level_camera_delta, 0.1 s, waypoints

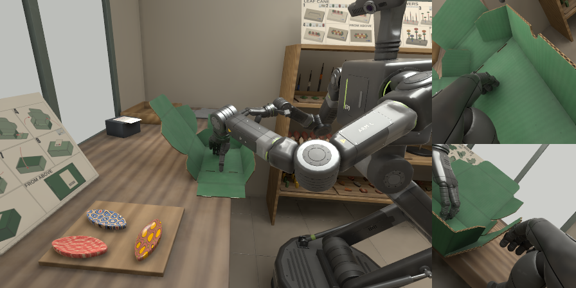R 135 315 1052, -57 81 -16, -78 -59 -22, 56, tips 15 11 124, 21 81 126, 4 83 125, -12 83 121, -27 85 109. L 32 379 813, -9 100 -1, -1 -1 -100, 96, tips 15 19 118, 20 -118 116, 3 -117 116, -12 -119 114, -28 -115 94. Base. Camera 1167, 1 35 94, 100 -4 0

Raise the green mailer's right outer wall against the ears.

R494483465499492487501t500500500i500501500m501500500r500500500l500500500 L503517497496499498500t500494502i501505502m501499501r500499500l500500499 B500500500
